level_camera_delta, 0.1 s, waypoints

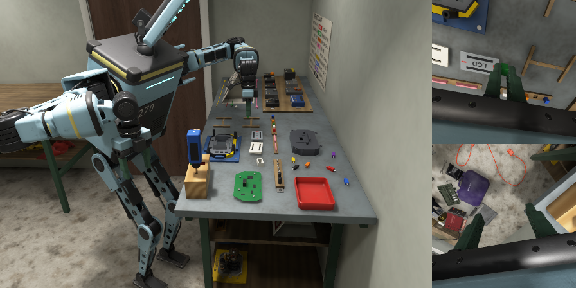R -266 506 863, 1 100 0, 64 0 76, 70. L 126 544 1410, 0 100 1, 12 -1 99, 11. Base. Camera 650, -2 44 90, 100 4 0

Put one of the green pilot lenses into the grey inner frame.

R501499500 L462501466499500501489 B499500500
